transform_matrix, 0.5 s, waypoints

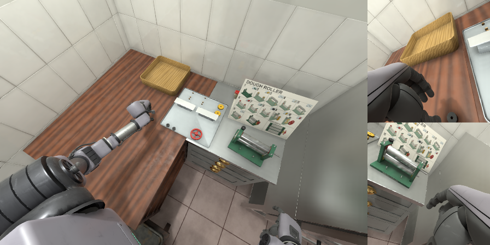R 390 -290 218, 0 0 -100, 100 0 0, 62, tips 15 -6 124, 25 99 125, 5 44 74, -11 40 66, -27 37 59. L 410 558 115, 0 -1 -100, -71 -71 1, 33, tips 15 -23 125, 23 -71 125, 5 -71 125, -11 -40 66, -27 -38 59. Base. Head 43 63. Camera 206 43 939, 33 31 -89, 68 -73 0
right matrix: 0.002 1.000 0.002 0.390 1.000 -0.002 -0.002 -0.290 -0.002 0.002 -1.000 0.218; gripper: 0.062; thumb: 0.015 -0.006 0.124; index: 0.025 0.099 0.125; middle: 0.005 0.044 0.074; ring: -0.011 0.040 0.066; little: -0.027 0.037 0.059
left matrix: 0.706 -0.709 -0.004 0.410 -0.709 -0.706 -0.006 0.558 0.001 0.007 -1.000 0.115; gripper: 0.033; thumb: 0.015 -0.023 0.125; index: 0.023 -0.071 0.125; middle: 0.005 -0.071 0.125; ring: -0.011 -0.040 0.066; little: -0.027 -0.038 0.059
base: 0.000 0.000 0.000
head: 0.753 1.099

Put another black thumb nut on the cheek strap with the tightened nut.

right matrix: 0.002 1.000 0.001 0.390 1.000 -0.002 -0.001 -0.290 -0.001 0.001 -1.000 0.218; gripper: 0.063; index: 0.025 0.098 0.125; little: -0.027 0.038 0.059
left matrix: 0.712 -0.702 0.002 0.412 -0.702 -0.712 0.001 0.557 0.001 -0.002 -1.000 0.016; index: 0.022 -0.071 0.126; little: -0.027 -0.038 0.060
